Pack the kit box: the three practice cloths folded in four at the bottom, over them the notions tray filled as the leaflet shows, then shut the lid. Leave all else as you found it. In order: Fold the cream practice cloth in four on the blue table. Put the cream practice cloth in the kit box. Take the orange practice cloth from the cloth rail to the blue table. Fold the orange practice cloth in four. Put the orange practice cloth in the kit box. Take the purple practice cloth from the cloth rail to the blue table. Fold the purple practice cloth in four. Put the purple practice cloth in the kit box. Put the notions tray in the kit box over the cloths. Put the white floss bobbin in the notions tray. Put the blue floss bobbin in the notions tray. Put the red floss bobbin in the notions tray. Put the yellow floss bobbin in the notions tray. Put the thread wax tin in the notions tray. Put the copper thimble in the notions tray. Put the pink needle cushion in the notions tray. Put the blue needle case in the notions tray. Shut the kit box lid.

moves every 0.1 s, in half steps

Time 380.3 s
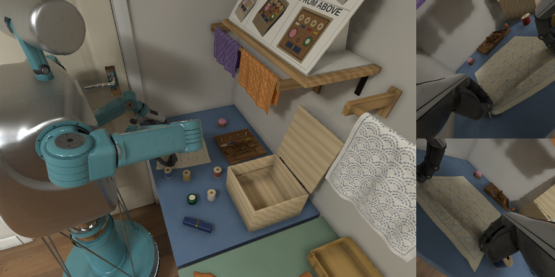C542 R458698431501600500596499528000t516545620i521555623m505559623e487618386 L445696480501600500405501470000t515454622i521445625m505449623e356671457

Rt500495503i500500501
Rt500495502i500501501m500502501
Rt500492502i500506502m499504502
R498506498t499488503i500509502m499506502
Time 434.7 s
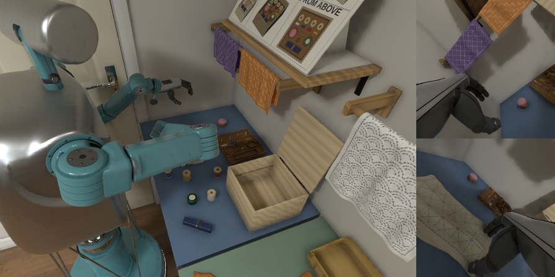C542 R483697438500600500594500535072t515503624i521591625m504590625e498615377 L476653493546585527427553457052t516487624i521420625m504419626e376666464

hold
Rt500497500i500502500m500503500
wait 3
Rt500498500i500503500m500502500
R500504500
R498504498t500497500i500503500m500503500
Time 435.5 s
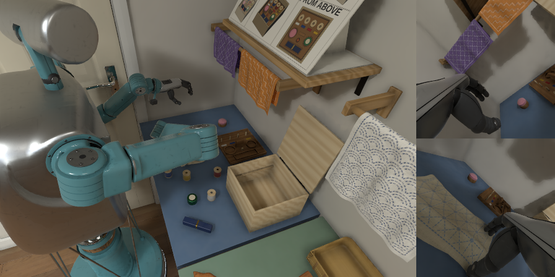C542 R483697438500600500594500535080t515499624i521595625m504594625e498615377 L476653493546585527427553457052t516487624i521420625m504419626e376666464

R498496498m500503500
R500488500
R502480500
R500474500
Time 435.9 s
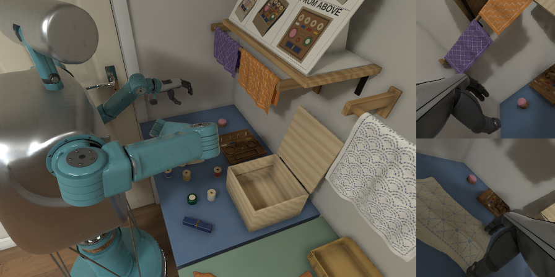C542 R483694438500600500594500535084t515497624i521596625m504596625e498614377 L476653493546585527427553457052t516487624i521420625m504419626e376666464

R500468500
R500468500
R500480500
hold
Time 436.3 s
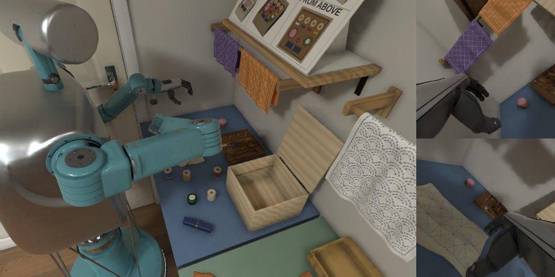C542 R483689438500600500594500535084t515497624i521596625m504596625e500611376 L476653493546585527427553457052t516487624i521420625m504419626e376666464

hold
Rm500499500
R502494500500492500500t500502500i500499500
R504486499500484498500t501510501i500494501m500496500
R505478497502476498500t500504500i500496500
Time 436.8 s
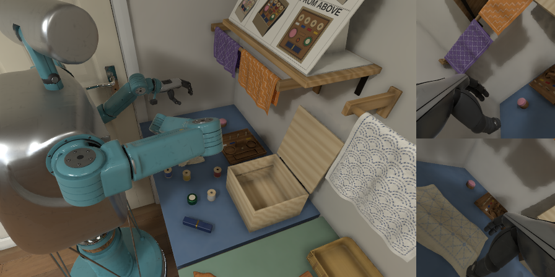C542 R484688438501600500592499540079t515500625i521594626m504595625e501609375 L476653493546585527427553457052t516487624i521420625m504419626e376666464

R505474495502470498500t500509500i500494500m500496500
R507474496502466498500t500499499i500501499
R509476496500464498500t500503500i500497500m500495501
R507480496500464500500t500504500i500496500m500497500
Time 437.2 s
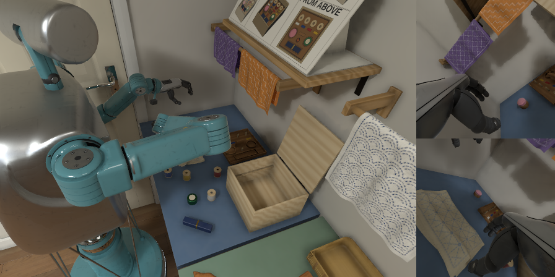C542 R485683437502600501579497561070t515505624i521590625m504590625e505602370 L476653493546585527427553457052t516487624i521420625m504419626e376666464

R508480498502466500500t501516499i499489500m500495499
R508482498502466500500t500502500i500497500m500496500
R508484498502466500500t500507500i500494500m500495500
R508486498504466499500t499495500i500501500m500498501
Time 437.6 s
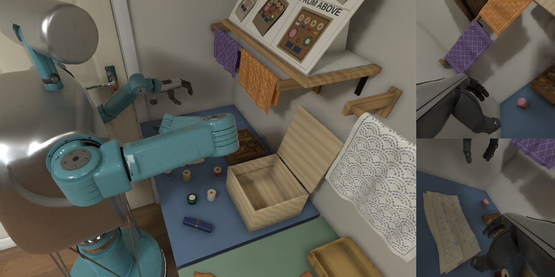C542 R487679437502600503562496579055t515513625i521583626m504585625e509597363 L476653493546585527427553457052t516487624i521420625m504419626e376666464

R508486498504464499500t500498500i500499500m500498500
R510488498502464500500
R510488498502466500500t500501500i500498500m500497500
R510488500502466500500t500505500i500497500m500498500
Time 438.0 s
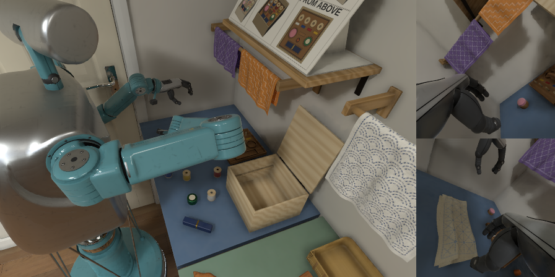C542 R488676437502600506539494592055t515512625i521581626m504582625e511593357 L476653493546585527427553457052t516487624i521420625m504419626e376666464

R508490500502466500500t500502500i500498500m500498500e509488474
R510492500502466500500t500505500i500496500m500498500e509498474
R508496498502468500500t501512498i500492499m500495499e509502474
R508496500502474500500t500501500i500499500m500499500e506500480
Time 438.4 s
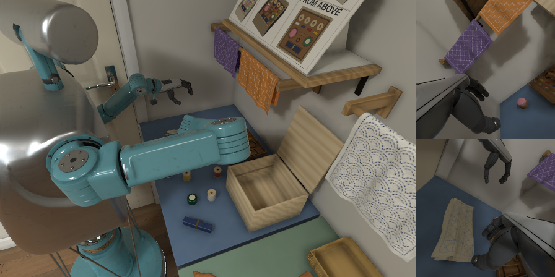C542 R490675437501600507516493598044t516519624i521576625m504579625e513592352 L476653493546585527427553457052t516487624i521420625m504419626e376666464

R504498501502480500500t500496500m500499500
Ri500504500
hold
hold
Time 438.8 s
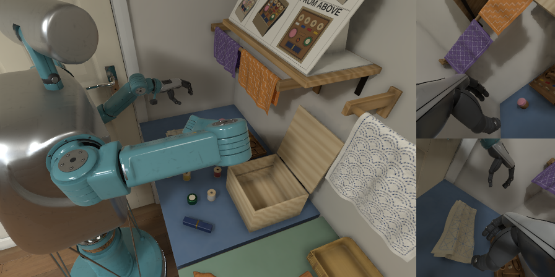C542 R491674437501600508507492599048t515515624i521578625m504578625e513591351 L476653493546585527427553457052t516487624i521420625m504419626e376666464

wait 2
R498500498499502504500
R494502499498506509500
R489502498497510515500
R485502497496514521500
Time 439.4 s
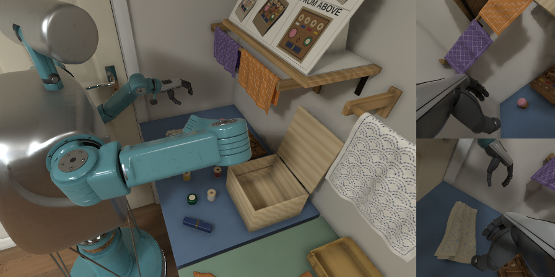C542 R489675437495600507511494599048t515515624i521578625m504578625e513591351 L476653493546585527427553457052t516487624i521420625m504419626e376666464

R481502498496520528500
R475502499495524534500e499502504
R471500500492528541500e499500504
R470494502492534547500e500500500
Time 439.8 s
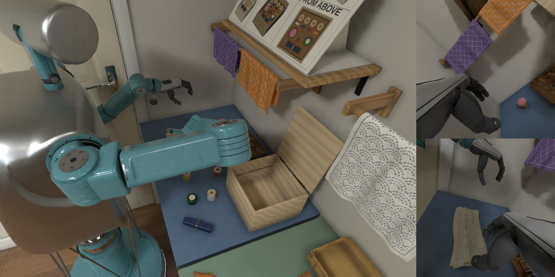C542 R483675436473596506528502596048t515515624i521578625m504578625e513592351 L476653493546585527427553457052t516487624i521420625m504419626e376666464

R466492505491538553500e499504504
R465488508487542556500e499504504
R464484512486546560500e499504504
R467478517486552566500e499504504
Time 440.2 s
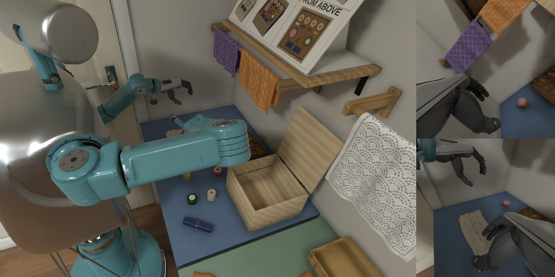C542 R475671438439578512550526582048t515515624i521578625m504578625e513593352 L476653493546585527427553457052t516487624i521420625m504419626e376666464

R472476522484556569500e499506504
R477472527483558573500e499506504
R482468530481562576500e499506504
R491466535478566578500e499506504
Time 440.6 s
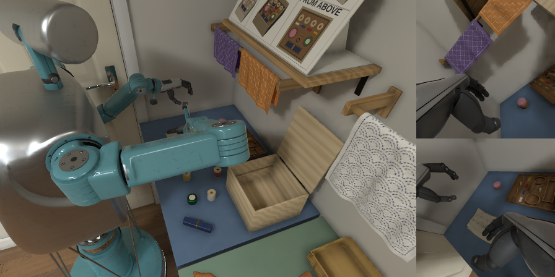C542 R469664445417542537556564553048t515515624i521578625m504578625e513594353 L476653493546585527427553457052t516487624i521420625m504419626e376666464

R502466538477568583500e499506504
R511466543477572585500
R523472542475574585500
R531476538473574585500
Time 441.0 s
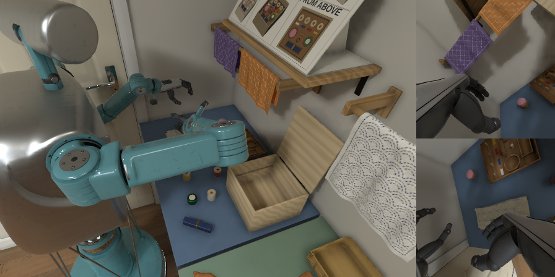C542 R472656455433503574523596517048t515515624i521578625m504578625e513595354 L476653493546585527427553457052t516487624i521420625m504419626e376666464

R540484534472574588500
R546492531472576590500
R551502526472576590500
R551508520472574588500
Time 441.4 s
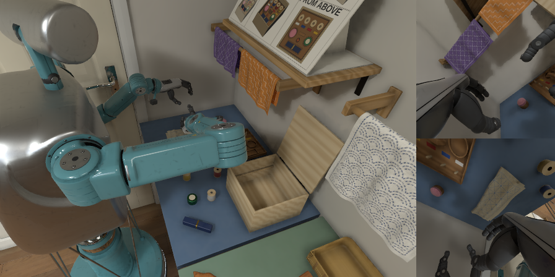C542 R483653462485493599462593500048t515515624i521578625m504578625e512597354 L476653493546585527427553457052t516487624i521420625m504419626e376666464

R552516511472574588500
R548524504471574586500e498504509
R540530498471572584500e498506509
R535534492470570582500e497506507
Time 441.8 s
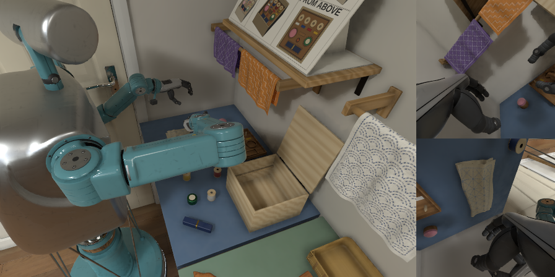C542 R495659463534520592418555518048t515515624i521578625m504578625e512598356 L476653493545585527427553457052t516487624i521420625m504419626e376666464

R528536488472570582500e497506507
R519538484474568577500e499506504
R512538479475564573500
R506536478476560569500
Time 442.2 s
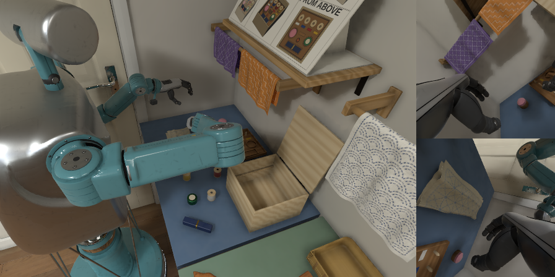C542 R500669459550561562417513554048t515515624i521578625m504578625e512599357 L476653493545585527427553457052t516487624i521420625m504419626e377666464

R499532478477558564500
R493528479478554560500
R490524480479550556500
R488522482480544551500
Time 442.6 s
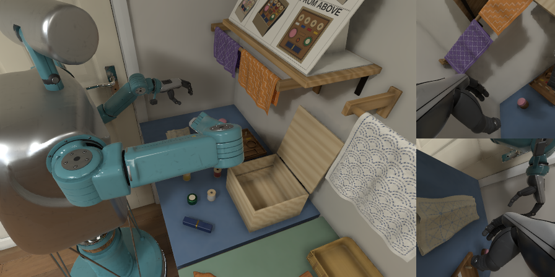C542 R498676453535588532445492583048t515515624i521578625m504578625e511600357 L476653493546585527427553457052t516487624i521420625m504419626e377666464

R486518484481540547500
R485514487484536540500
R485510487485530534500
R487508488487526527500
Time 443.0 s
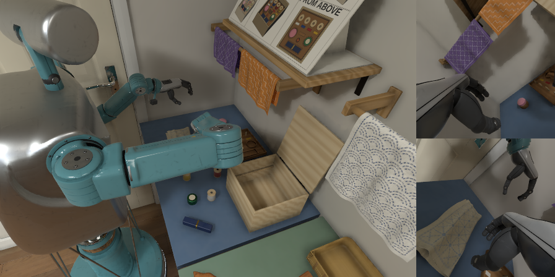C542 R494679449512598514472490595048t515515624i521578625m504578625e511601358 L476653493546585527427553457052t516487624i521420625m504419626e377666464

R488506492490520522500e498498502
R491506494492516518500e497496505
R495502497494510511500
hold
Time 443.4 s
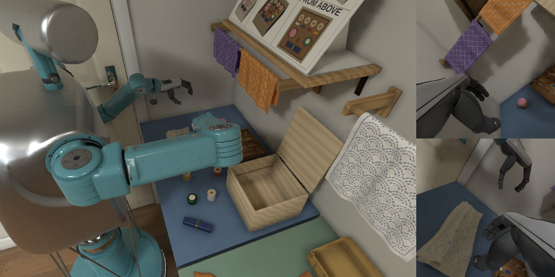C542 R492680448500600507485493599048t515515624i521578625m504578625e511601358 L476653493546585527427553457052t516487624i521420625m504419626e376666464

R498500500500502502500
hold
hold
R495500505500498500500
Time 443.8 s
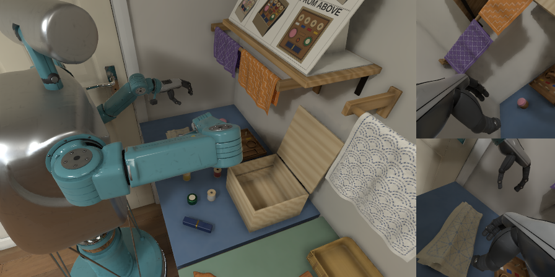C542 R492680448499600507486493599048t515515624i521578625m504578625e511601358 L476653493546585527427553457052t516487624i521420625m504419626e376666464

R486502513498496498500
R478504521498492498500
R474504524498492498500e487512527
R473508526498492498500e488524521
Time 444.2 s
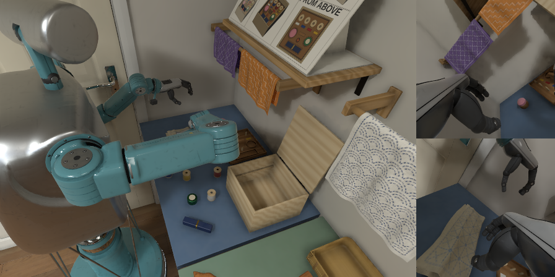C542 R488681452499600506481494598048t515515624i521578625m504578625e509602363 L476653493545585527427553457052t516487624i521420625m504419626e376666464

R473512526498490498500
R472514524498490500500
R472514524498490500500
R474518522498488498500
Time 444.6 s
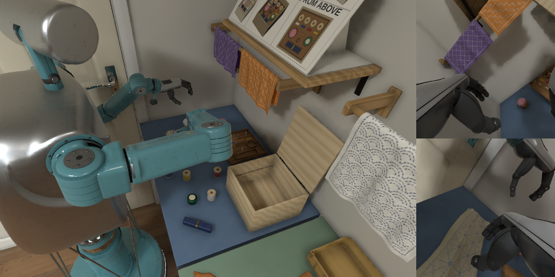C542 R482684457499600504474496597048t515515624i521578625m504578625e506607369 L476653493545585527427553457052t516487624i521420625m504419626e376666464

R476524521496488499500
R479528519498490498500
R481530514498492498500
R484532512
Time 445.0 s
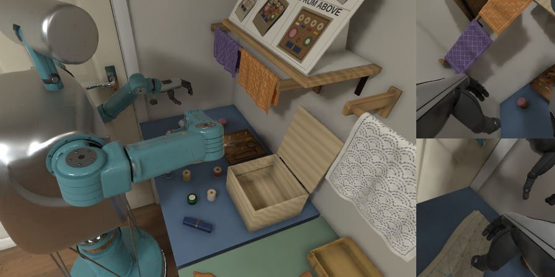C542 R477689461500600501467499594048t515515624i521578625m504578625e501612374 L476653493545585527427553457052t516487624i521420625m504419626e376666464

R488534509500496500500
R491530506500496500500
R497520503
R498510500
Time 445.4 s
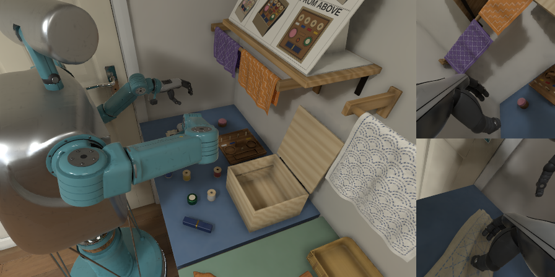C542 R475695462500600500465499594048t515515624i521578625m504578625e498617376 L476653493545585527427553457052t516487624i521420625m504419626e376666464

hold
hold
hold
R500502500
R500504500
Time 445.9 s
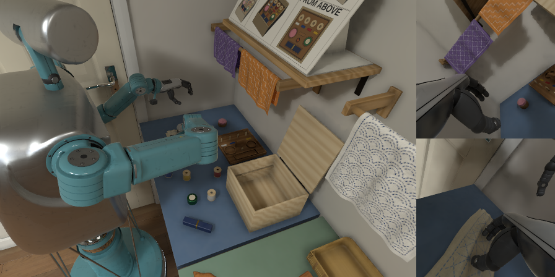C542 R475696462500600501465499594048t515515624i521578625m504578625e498618376 L476653493546585527427553457052t516487624i521420625m504419626e376666464

R500508500
R500508500
R500508500
R500506500
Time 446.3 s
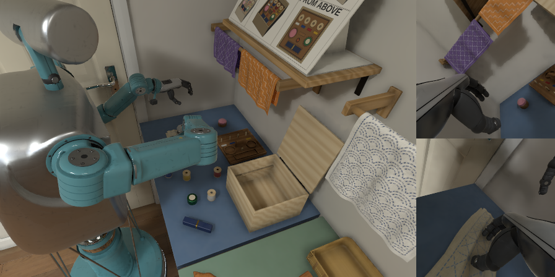C542 R475697462500600501465499594048t515515624i521578625m504578625e497619376 L476653493546585527427553457052t516487624i521420625m504419626e376666464

R500506500
R502508500
R502508500t499501500
Rm500501500
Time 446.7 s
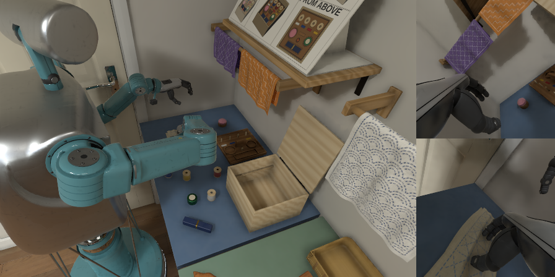C542 R475697462500600500465500594049t516514624i521578625m504578625e497619376 L476653492546585527427553457052t516487624i521420625m504419626e376666464

hold
Rt499502500
hold
Rm500501501
Rt498502501
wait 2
Rt498503500
R502508500
R500506500t499504499i500498500m500498500
Rt500508499i500496500m500497500
Rt501515498i500491499m500495499
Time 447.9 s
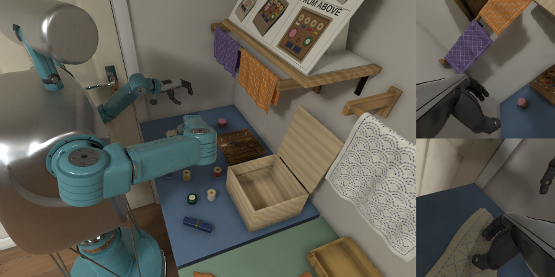C542 R475697462500600500465500594042t515519624i521575625m504577625e497619376 L476653493546585527427553457052t516487624i521420625m504419626e376666464

R502506498t501517497i500489499m500494499
Rt501512498i500492499m500494499
R500506498t500504500i500497500
R500506498t500499501m500497500
Rt500497501
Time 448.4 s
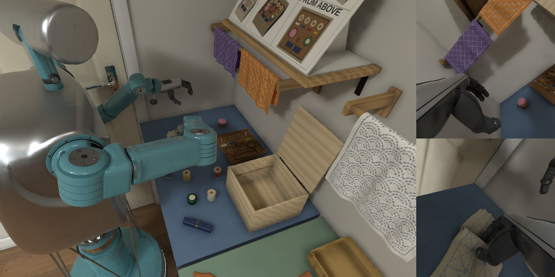C542 R475698462500600501465499594021t516532623i521567624m504569624e497619376 L476653492546585527427553457052t516487624i521420625m504419626e376666464

R502508498t500496501m500498501
hold
Ri500501501
Rt499495501i500502501m500501500
Rt499492502i500505501m500503501
Rt499491501i500506500m500504500
Rt500490501m500504500
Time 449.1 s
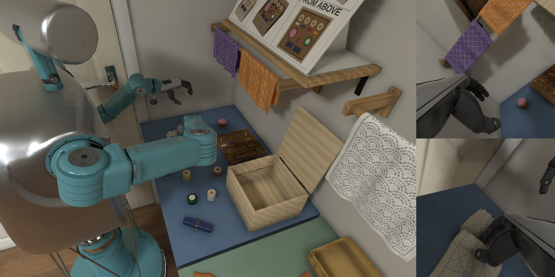C542 R475697462500600501465499594026t515528624i521569625m504570625e497619376 L476653492546585527427553457052t516487624i521420625m504419626e376666464

Rt500490501i500505500m500504500
R502508498t500490501i500504501
Rt500491501
Rt500496501i500499501m500499501
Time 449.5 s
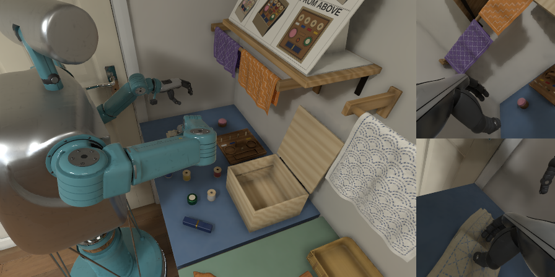C542 R475697462500600501465499594037t515521624i521573625m504574625e497619376 L476653492546585527427553457052t516487624i521420625m504419626e376666464

Rt500505500i500498500m500499500
Rt501517497i500491498m500495499
R501508496t502528492i500484495m500491497
Rt503529490i500482495m500490497
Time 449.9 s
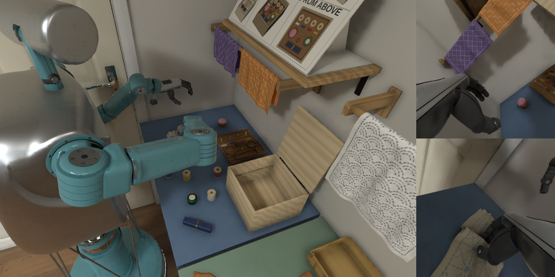C542 R476698462500600501465499594007t516541620i521561622m504566623e497619376 L476653493546585527427553457052t516487624i521420625m504419626e376666464

Rt502516494i500489497
R500504500t500501501i500498501m500497501
Rt499496502i500500501m500500501
R500506500t499494503i500501501m500501501
R500508500t499494503i500502501m500500501
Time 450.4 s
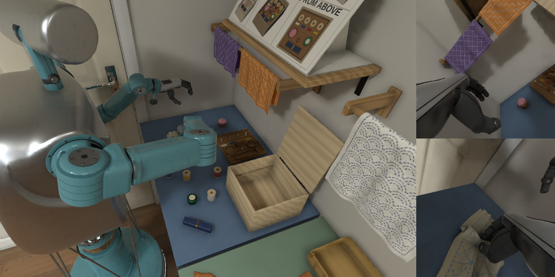C542 R475698462500600501465499594003t516542620i521558623m504562623e497620376 L476653492546585527427553457052t516487624i521420625m504419626e376666464

R500508498t500494503i500504502m500501502
Rt500493503m500502502
Ri500504502
Rt499492502i500505501m500503501
Rt499489502i500507501m500504501
R502508498t499487502i500508501m500505501
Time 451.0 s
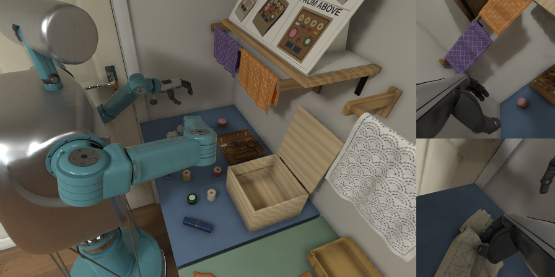C542 R475698462500600501465499594011t516537622i521562624m504563624e497620376 L476653492546585527427553457052t516487624i521420625m504419626e376666464

Rt499487503i500507502
Rt499488503i500506502m500504502
R500508498t500493502i500502501m500501501
hold
R501508496t500498501i500499500m500498500
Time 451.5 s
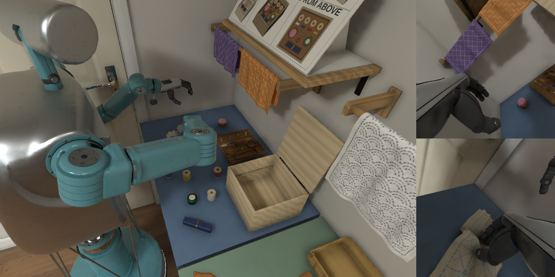C542 R475697462500600501465499594020t515530624i521566625m504566625e497619376 L476653492546585527427553457052t516487624i521420625m504419626e376666464

Rt501504500i500498500
Rt501513497i500492498m500496499
R500508498t502521493i500486496m500493498
R500506500t502521492i500486495m500492497
